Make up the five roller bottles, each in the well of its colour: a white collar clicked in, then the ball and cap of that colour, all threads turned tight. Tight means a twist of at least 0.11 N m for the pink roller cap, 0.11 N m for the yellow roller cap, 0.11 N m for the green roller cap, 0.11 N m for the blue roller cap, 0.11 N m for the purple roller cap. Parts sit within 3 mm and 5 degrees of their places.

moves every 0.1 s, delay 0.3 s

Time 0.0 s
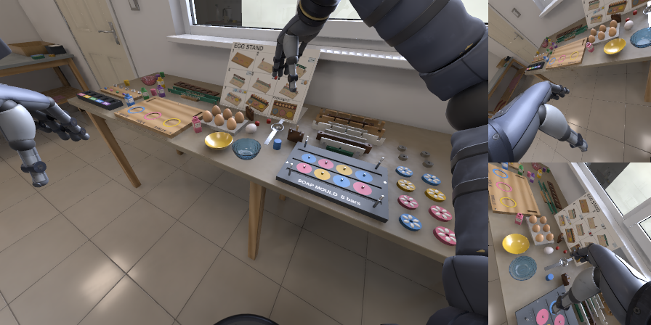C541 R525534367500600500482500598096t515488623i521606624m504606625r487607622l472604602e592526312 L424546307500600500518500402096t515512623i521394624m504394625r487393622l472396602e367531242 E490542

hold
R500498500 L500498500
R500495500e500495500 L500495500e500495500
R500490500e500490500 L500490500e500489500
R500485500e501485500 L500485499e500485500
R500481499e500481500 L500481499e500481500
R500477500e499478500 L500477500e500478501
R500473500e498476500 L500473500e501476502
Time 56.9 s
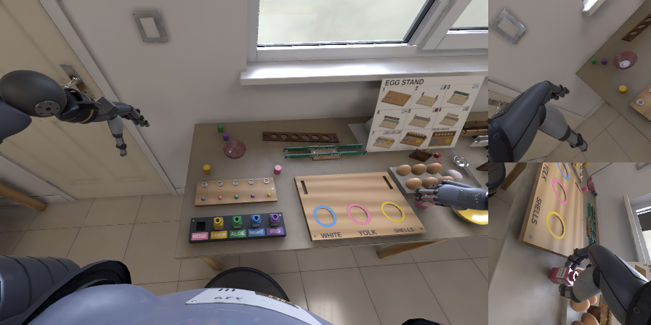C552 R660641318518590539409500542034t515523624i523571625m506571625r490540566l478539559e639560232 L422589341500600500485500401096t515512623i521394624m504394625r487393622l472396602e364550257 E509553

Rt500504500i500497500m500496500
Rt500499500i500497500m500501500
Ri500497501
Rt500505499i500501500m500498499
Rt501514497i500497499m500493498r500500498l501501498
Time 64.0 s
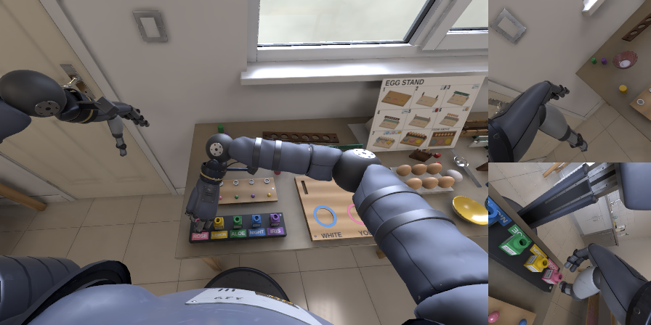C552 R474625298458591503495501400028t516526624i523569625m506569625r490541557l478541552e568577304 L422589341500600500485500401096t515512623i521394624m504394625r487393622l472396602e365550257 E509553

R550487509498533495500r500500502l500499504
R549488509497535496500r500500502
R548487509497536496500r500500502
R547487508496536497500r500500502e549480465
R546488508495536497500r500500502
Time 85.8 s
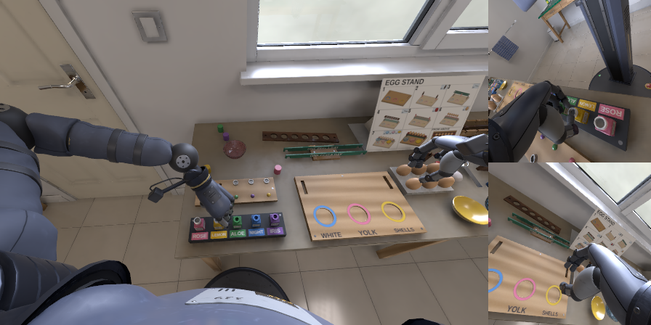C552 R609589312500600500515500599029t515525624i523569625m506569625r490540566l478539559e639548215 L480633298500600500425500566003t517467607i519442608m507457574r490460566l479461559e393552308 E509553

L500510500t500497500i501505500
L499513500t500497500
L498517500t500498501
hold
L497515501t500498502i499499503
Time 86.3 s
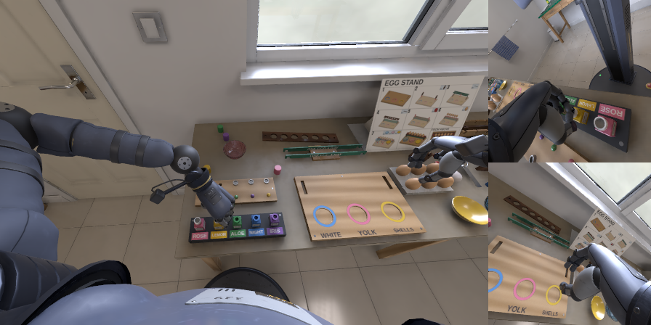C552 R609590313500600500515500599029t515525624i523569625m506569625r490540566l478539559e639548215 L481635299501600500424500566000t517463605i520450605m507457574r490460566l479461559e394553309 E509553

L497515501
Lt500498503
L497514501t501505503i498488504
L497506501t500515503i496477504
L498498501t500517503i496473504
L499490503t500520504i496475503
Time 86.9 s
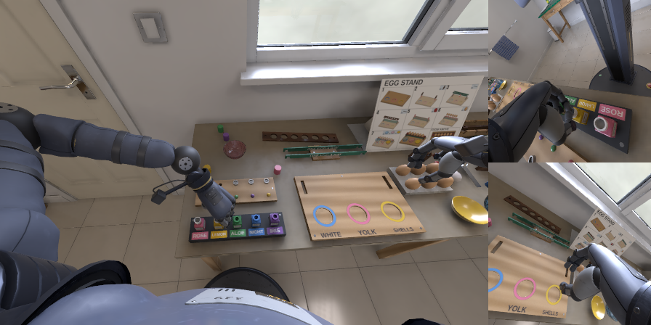C552 R609590313500600500515500599029t515525624i523569625m506569625r490540566l478539559e639548215 L481635299501600500425500566000t517462603i520450604m507457574r490460566l479461559e394553309 E509553

L501486507500499500500t501513502i499493501
L506494519500496500500t500501500i500504500e507495505
L511506533500494500500t500495499i501508500
L513514540500493500500t500493500i501506500
L513517542500492500500t500496500
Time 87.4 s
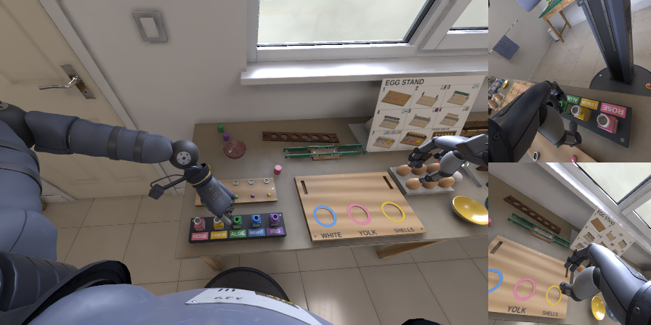C552 R609589312500600500515500599029t515525624i523569625m506569625r490540566l478539559e639548215 L482631303500600500423500564027t518483607i516424608m507457574r490460566l479461559e394551309 E509553

L513517542500491500500e520512512
L513517541500491500500e519511511
L512516539501492500500e519511510
L511515536501493500500e519511509
L509511528501495500500
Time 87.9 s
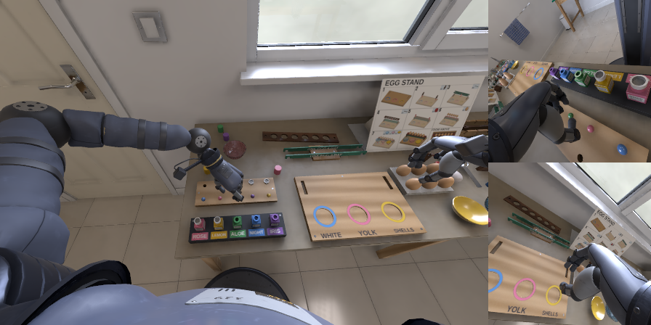C552 R609589312500600500515500599029t515525624i523569625m506569625r490540566l478539559e639548215 L489640325500600499414500551017t517476607i517430608m507457574r490460566l479461559e404557315 E509553

L506508518
L503504509501499500500
hold
hold
hold
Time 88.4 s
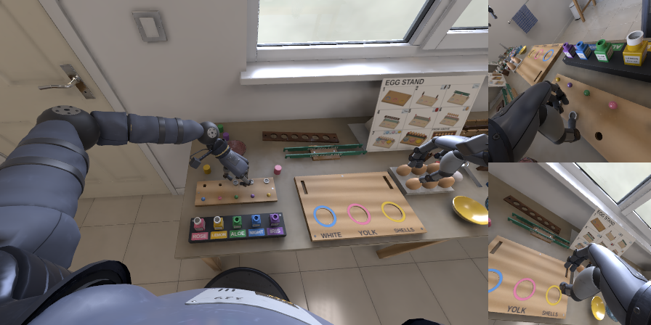C552 R609589312500600500515500599029t515525624i523569625m506569625r490540566l478539559e639548214 L493645338499600500410500544017t517476607i517430608m507457574r490460566l479461559e411562318 E509553

L498506501500500499500
L497511502
L498512501
L500510500
L500507500
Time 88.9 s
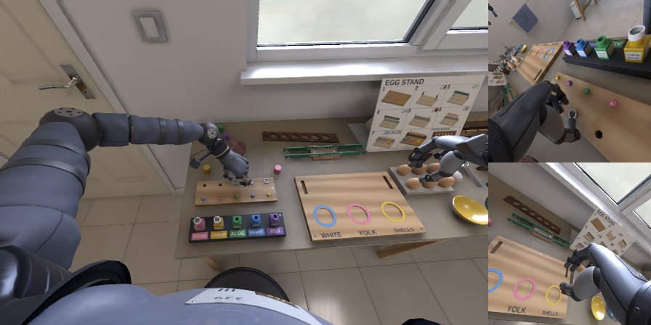C552 R609589312500600500515500599029t515525624i523569625m506569625r490540566l478539559e639548215 L492647339500600500410500544017t517476607i517430608m507457574r490460566l479461559e411564318 E509553

hold
hold
Lt500500499i500502499
Lt500497498i501505498m500500497r500500498l500500498
Lt500494498i501508497r500500497
Lt500494498i501507498m500500497l501500497
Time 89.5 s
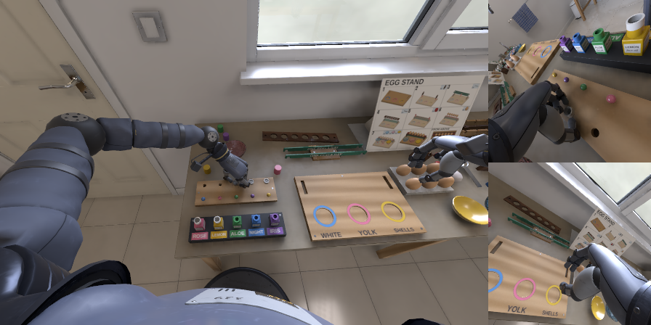C552 R609589312500600500515500599029t515525624i523569625m506569625r490540566l478539559e639548215 L492650339501600500410500544017t517476607i517430608m507457574r490460566l479461559e412566318 E509553

Lt501495499i501506499m500500497r500500497l501499497
Lt500499502i500502503m500500503r500500503l500500502
Lt500502502i500499502m500500503r500500503
Lt500499500i500501500m500500501r500500501l500500501
Lt500495498i500504497m500500497r500500497l501500497
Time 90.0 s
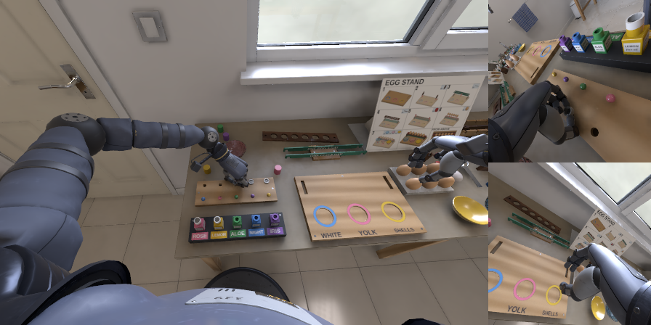C552 R609589312500600500515500599029t515525624i523569625m506569625r490540566l478539559e639548215 L492650339500600500410500544008t517470604i518438605m507457570r490460562l479460556e412566318 E509553

Lt500495498l501500497
Lt501493498i501507498m500500497r500500497l501500498
L500498500m500500497r500500497l500500498
L500491499t501497499i501505499m500500497l500500498
L500484496500501500500t500499499i501504499m500500497r500500497l500500498e497488501
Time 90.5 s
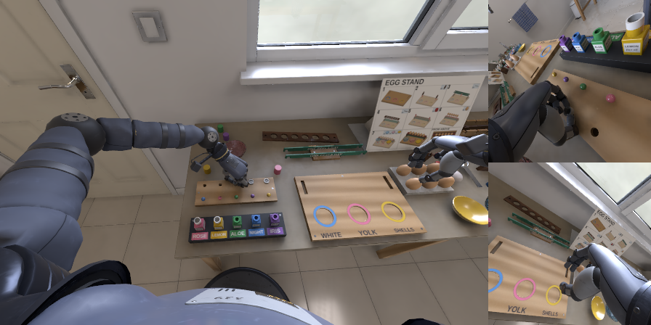C552 R609589312500600500515500599029t515525624i523569625m506569625r490540566l478539559e639548214 L492650339500600500410500544007t517469605i518438606m507457570r490460562l479461556e412566318 E509553

L501479483500503500500m500500497r500499498l500499498e493482500
L502478470500505500500t499499499m500499498
L502480461500507500500
L503482456500509500500r499498499l500499500
L503483455499509500500e496486499
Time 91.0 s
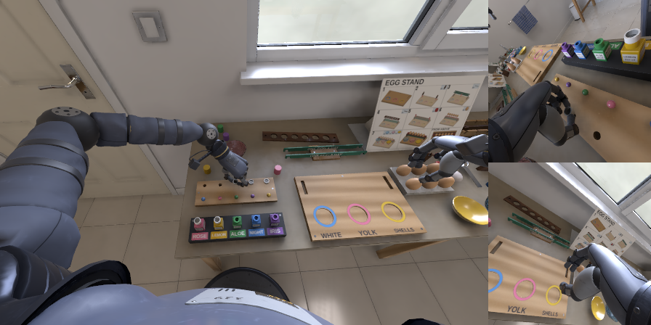C553 R609589312500600500515500599029t515525624i523569625m506569625r490540566l478539559e639548214 L492643334500600500412500547006t518469606i518438608m507457566r490459559l479460553e409559317 E509553

L503484456499509500500i500504498
L503485458500508500500t500498499i501505498m500499499l500499499
L502486460500507500500r500500499
L502488469499505500500t500497499m500499498e503490502
L501492480499503500500i501505497r500499499l500500499
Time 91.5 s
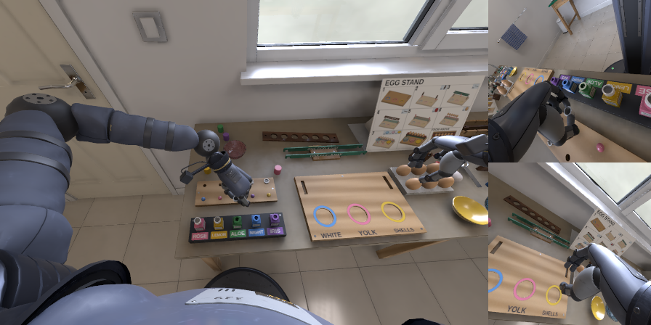C552 R609590312500600500515500599029t515525624i523569625m506569625r490540566l478539559e639548214 L494634310500600500420500561007t518469606i518438608m507456565r490458558l478459553e406552316 E509553

L501497490i500506497r500499499
Lt500495498i501508497
hold
hold
L500506502500500498500
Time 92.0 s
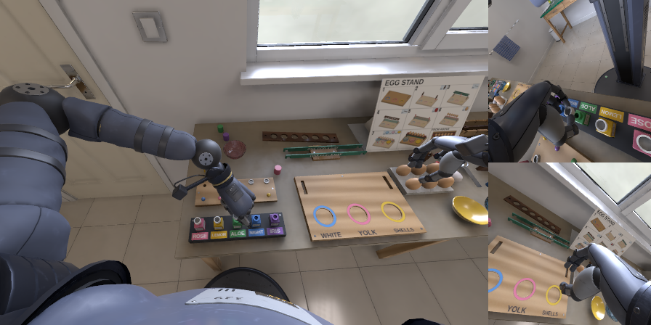C552 R609590312500600500515500599029t515525624i523569625m506569625r490540566l478539559e639548215 L495629298500600500425500566007t518469606i518439608m507455563r490457556l478458551e407549317 E509553

L499512503501500496500
L499512502501500496500
L499510501
L500508500
L501507499
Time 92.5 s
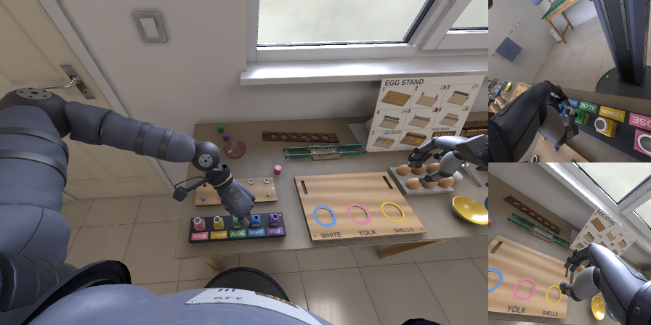C552 R609590312500600500515500599029t515525624i523569625m506569625r490540566l478539559e639548214 L495633299504600501425503566007t518469607i519439608m507455563r490457556l478458551e405553316 E509553

L500505500t500494497i501508495
hold
Lt500493497i501509495
hold
Lt500495498i501507497
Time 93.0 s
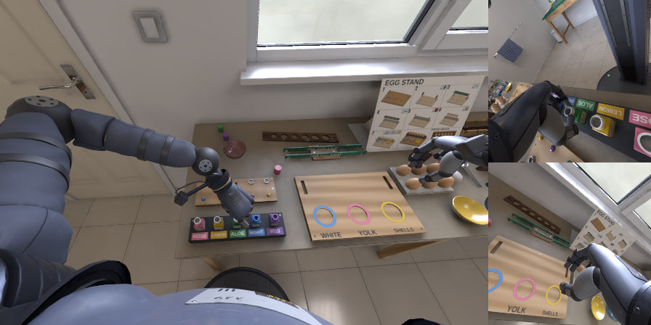C552 R609590312500600500515500599029t515525624i523569625m506569625r490540566l478539559e639548215 L495636299505600501425503566007t518469607i519439608m507455563r490457556l478458551e405555316 E509553

L500500500t500498499i501503499
L500499500t500501500i500499500
L500496500t500502500i500498500
L500494501t500504501i500496500
L501492501500500503500t500504501
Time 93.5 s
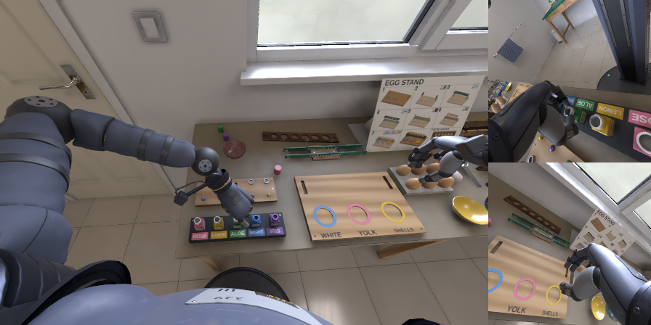C552 R609590312500600500515500599029t515525624i523569625m506569625r490540566l478539559e639548215 L495636299505600501425503566007t517469607i518438608m507455563r490457556l478458551e406555316 E509553

L501491501500500505500t500502500i500497500m500500501r500501501l500500501
L501494501500500504500m500501505r500502503l501502504
Li499499499m500500506r500501503l500501503
Lm500500506r500502506l501502505
Lm500500506r500501505l500500503
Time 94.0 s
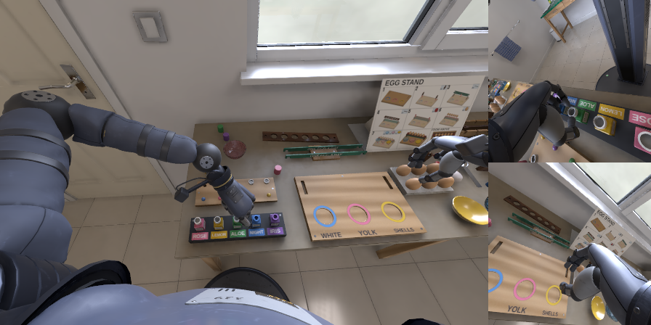C552 R609590312500600500515500599029t515525624i523569625m506569625r490540566l478539559e639548214 L495632299501600501425500566014t517473607i518434608m507455563r490457557l478458551e407552317 E509553

Lt500495499i500504500m500501506r500501506l501501505
hold
L500501500499500500500t500495500i500504501
L500502500i501505500
L500502500i501505500
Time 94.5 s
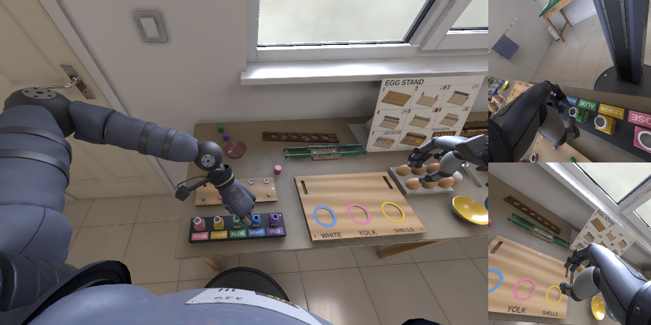C552 R609590312500600500515500599029t515525624i523569625m506569625r490540566l478539559e639548214 L495632299500600501425499566010t517471606i518435607m507456573r490460565l478461558e408552317 E509553

Lt500499500i501505500
L500502500t500498500i500505500
L500506500t500497500i500505500e501501501
L500510499t500497500i500505500e503501502
L499513500t500497500i500504500
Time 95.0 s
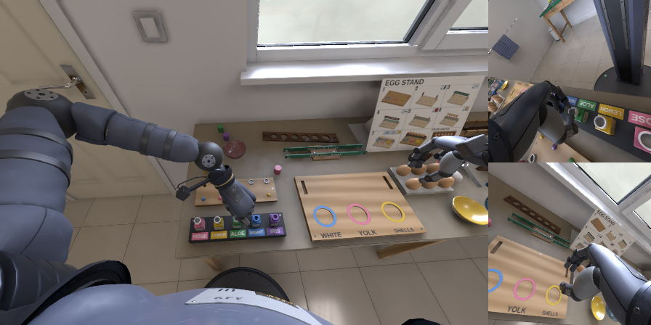C552 R609590312500600500515500599029t515525624i523569625m506569625r490540566l478539559e639548214 L495633299500600500425500566003t517467607i519442608m507456575r490460566l479461559e408552317 E509553

L498516500i500502501
L498516500t500497501
hold
Lt501497502
hold
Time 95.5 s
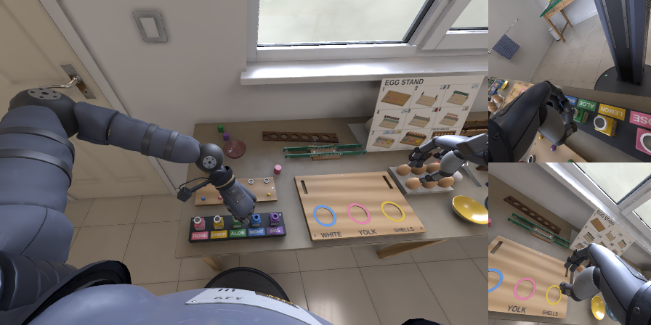C552 R609589313500600500515500599029t515525624i523569625m506569625r490540566l478539559e639548215 L496634300500600500424500565000t517463604i520448605m507456575r490460566l479461559e409552319 E509553

L496513501t501498501i500500502m499500499
L496506501t501502502i499496503
L497497502t501509503i498488504
L498490504t500513503i497483503m500500501
L501486507t500513503i498485502m500500501
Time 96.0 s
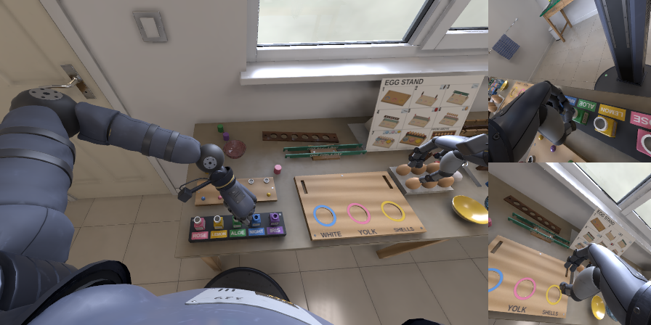C552 R609589313500600500515500599029t515525624i523569625m506569625r490540566l478539559e639548215 L496634300500600500424500565000t517462604i520449604m506456574r490460566l479461559e409552319 E509553

L506494519t500507501
L511505532t500503500e513506506
L513514540e519512508
L513517542e521515508
L513518542e521516507
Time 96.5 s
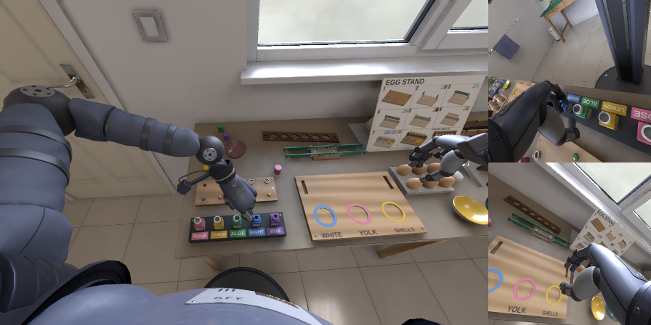C552 R609589313500600500515500599029t515525624i523569625m506569625r490540566l478539559e639548215 L497631306500600500425500566017t517475607i517431608m506456575r490460566l479461559e410552319 E509553

L513517541e524515507
L512516539
L511515536
L509512528
L506508519
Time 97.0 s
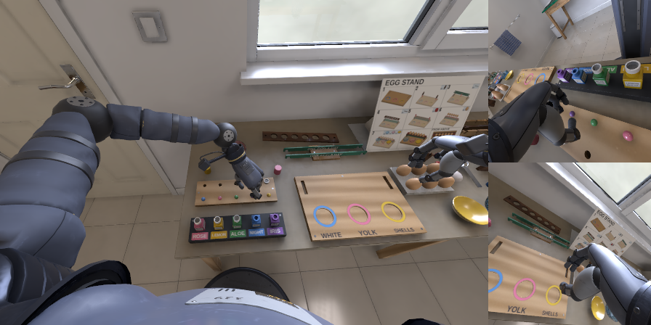C552 R609589312500600500515500599029t515525624i523569625m506569625r490540566l478539559e639548215 L504640328500600499425500566017t517476607i517431608m506456575r490460566l479461559e423561323 E509553

L503504509
hold
hold
hold
L499505501
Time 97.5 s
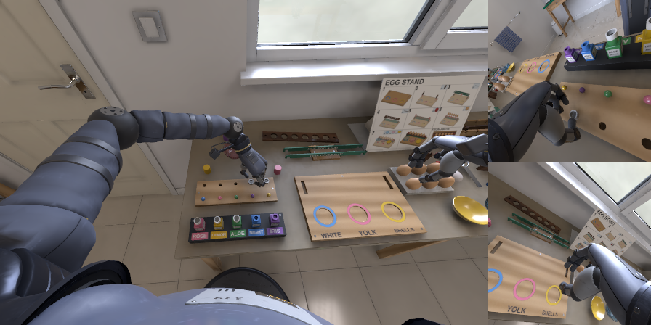C552 R609589312500600500515500599029t515525624i523569625m506569625r490540566l478539559e639548214 L508645339500600500425500566017t517476607i517431608m506456575r490460566l479461559e429566323 E509553

L498511502
L499513501
L500511501
Le502500500
hold
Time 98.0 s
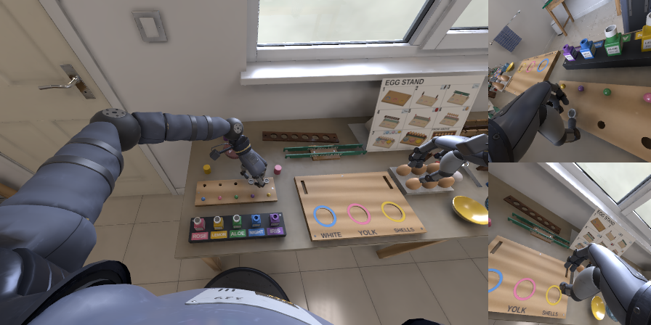C552 R609589312500600500515500599029t515525624i523569625m506569625r490540566l478539559e639548215 L507648340500600500425500566017t517476607i517431608m506456575r490460566l479461559e430568323 E509553

hold
L500501500
Lt500495500i500504500
Li500505500
hold
Li500505500
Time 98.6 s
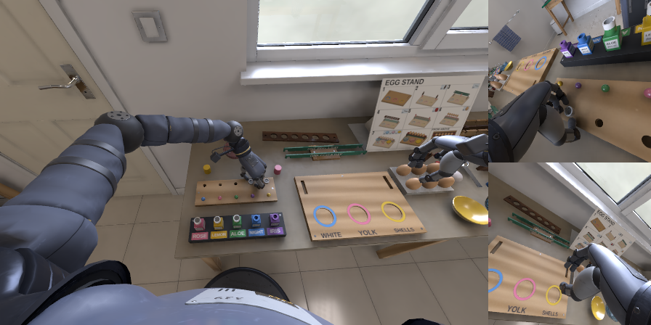C552 R609589312500600500515500599029t515525624i523569625m506569625r490540566l478539559e639548215 L507650340500600500425500566017t517476607i517431608m506456575r490460566l479461559e431568323 E509553

Li500505500
Lt500498499
Lt500497500i500501500
Lt500496500i500499500
Lt500499499i500503499m500500499
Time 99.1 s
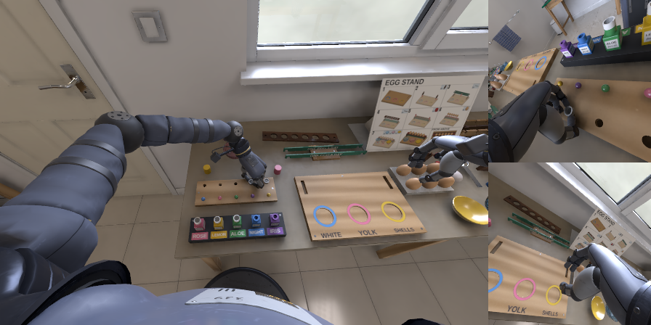C552 R609589312500600500515500599029t515525624i523569625m506569625r490540566l478539559e639548215 L507650340500600500425500566009t517471607i518437608m506456575r490460566l479461559e431568323 E509553

Lt501497497i501507497m500500497r500500497l500500498
Lt501495497i502510496l501500497
Lt501495498i501506497m500500497r500500497
L500498500t500497499i501504499m500500497r500500497l501499497
L500491499i500503499m500500497r500500497
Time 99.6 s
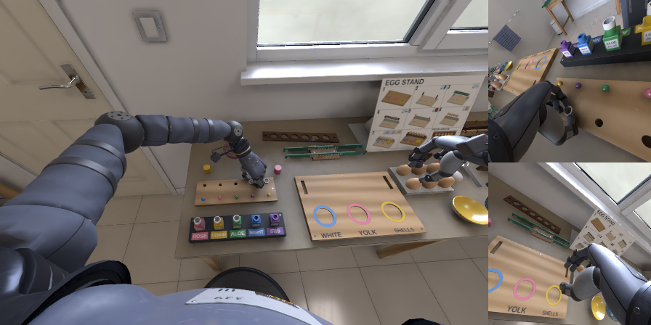C552 R609589312500600500515500599029t515525624i523569625m506569625r490540566l478539559e639548215 L507650340500600500425500566007t518469606i518439607m506456573r490460565l479461558e431568323 E509553

L500483496m500500497l500500498
L500479484t500498499m500500497r500499497l500500498
L502479470m500500497l500499498e486483500
L502480461e487480500
L502482457e487481499
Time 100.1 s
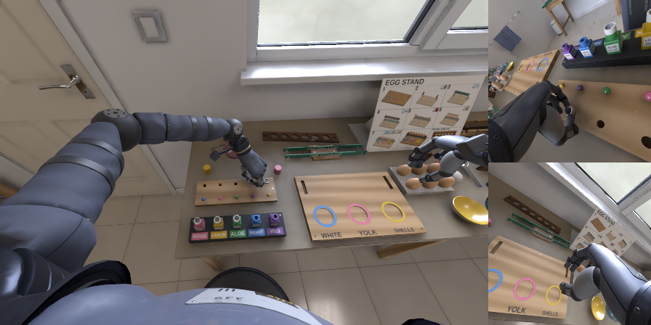C553 R609589312500600500515500599029t515525624i523569625m506569625r490540566l478539559e639548214 L507645338500600500425500566006t518469606i518438608m506456568r490460561l479460555e428565323 E509553

L502483455e490483499
L503484455e495483500
L503485457
L503485461
L502488470
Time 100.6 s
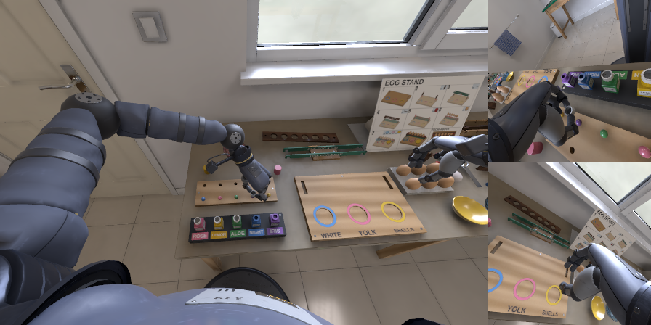C552 R609590312500600500515500599029t515525624i523569625m506569625r490540566l478539559e639548215 L509635316500600500425500566006t518469606i518438608m506456566r490459559l479459553e422554323 E509553

L501493479
L500497490
hold
L500500500
hold
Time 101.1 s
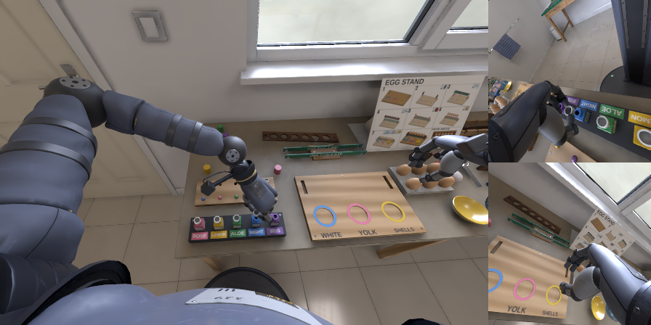C552 R609589312500600500515500599029t515525624i523569625m506569625r490540566l478539559e639548215 L510629300500600500425500566006t518469606i518438608m506456566r490459559l479459553e422549323 E509553

L500501500
L500506502500500499500
L500511503499500498500
L500512503e501508500
L500510502
L500508500
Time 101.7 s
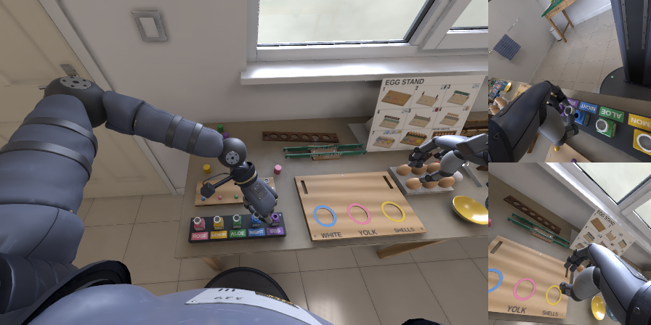C552 R609589312500600500515500599029t515525624i523569625m506569625r490540566l478539559e639548215 L510631300501600500425501566006t518469606i518438608m506456566r490459559l479459553e421552323 E509553

L500507500
L500505500
hold
hold
hold
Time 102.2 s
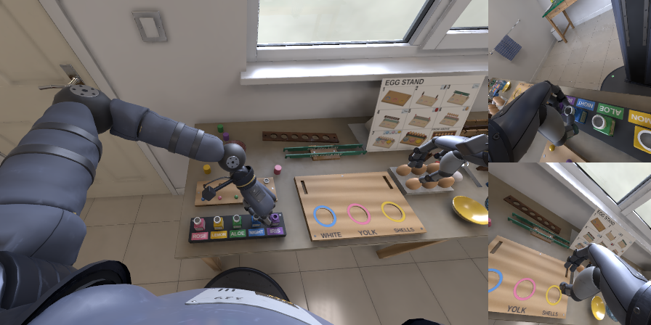C552 R609589312500600500515500599029t515525624i523569625m506569625r490540566l478539559e639548215 L510636300501600499425502566006t518469606i518438608m506456566r490459559l479459553e422554323 E509553

L500499500t500499499i501502499
L500498500t500499500i500501500
L500496500t500502500i500499500
L500494500t500503501i499497500
L500492500501500501500t500504500i500496500
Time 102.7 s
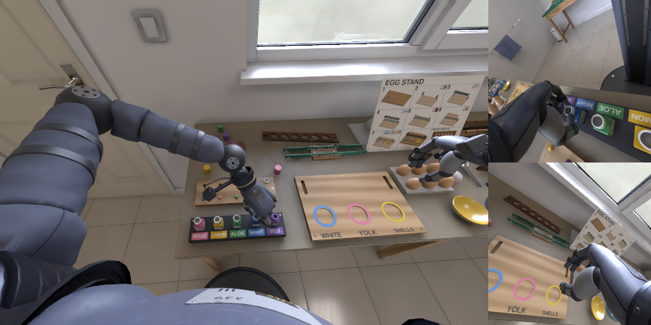C552 R609589312500600500515500599029t515525624i523569625m506569625r490540566l478539559e639548214 L510636300501600499425502566006t518469606i518438608m506456566r490459559l479459553e423554323 E509553

L501492500i500497500
L501495500m500500503r500500502l500501502
Lm500500506r500500504l500500503
Lm500500506l500501503
Lm500500505r500500503l500500503
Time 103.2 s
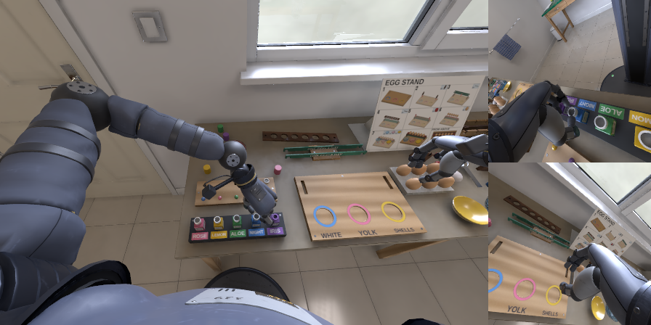C552 R609589312500600500515500599029t515525624i523569625m506569625r490540566l478539559e639548215 L510632301501600500425501566013t518473607i518434608m506456566r490459559l479459553e423552323 E509553

Lt499496500i500505500m500500504r500501504l500501504
Lt499495500
L500501500t500495500i501505500m500500501
Li501506500
L500501500
